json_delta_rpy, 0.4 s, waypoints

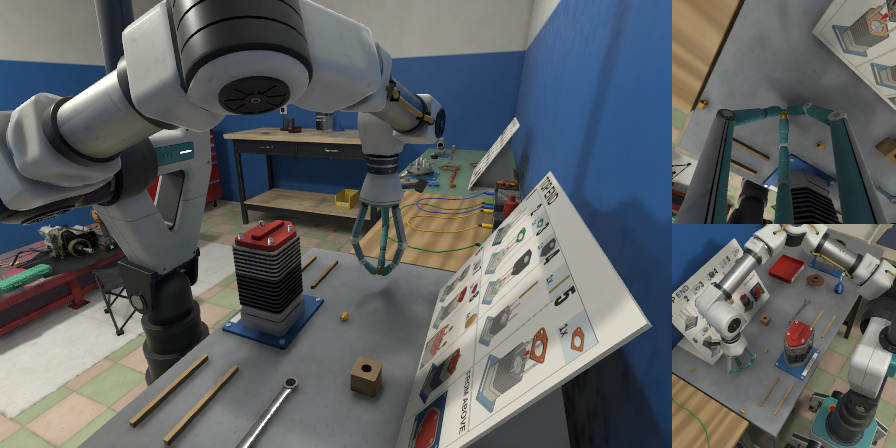R 447 154 51, 0 0 -100, 9 -100 0, 9, tips 0 -10 199, 9 5 199, -10 6 199. Camera 612 -451 392, -37 86 -36, 92 39 -2

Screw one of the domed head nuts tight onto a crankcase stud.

{"arm": {"position": {"x": -27.3, "y": -21.4, "z": 67.2}, "rotation": {"roll": -0.2, "pitch": 0.5, "yaw": 37.5}, "grip": 0.00, "thumb": {"thumb_x": 0.0, "thumb_y": 7.5, "thumb_z": -2.5}, "index": {"index_x": -9.4, "index_y": -5.4, "index_z": -3.5}, "middle": {"middle_x": 9.5, "middle_y": -5.4, "middle_z": -3.5}}}
